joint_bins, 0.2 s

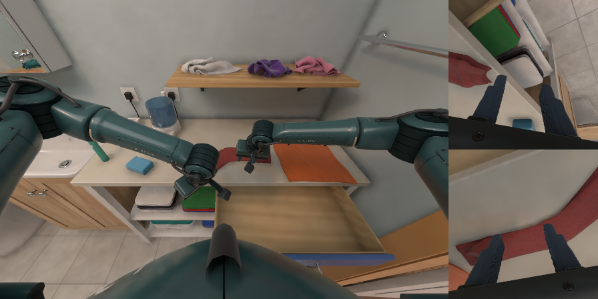R joints 89 30 -106 97 -115 61 -99, 534 -92 958, 38 9 -92, 5 99 12, 50. L joints 99 21 -114 120 -106 87 -34, 382 102 979, 26 27 -92, -72 70 0, 42. Torso joints 472. Base. Head 0 43. Camera 112 0 1405, 73 0 -68, 0 -100 0

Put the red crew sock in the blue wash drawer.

125 111 127 102 127 116 98 115 128 128 128 128 128 128 128 97 128 128 128 128 128 128
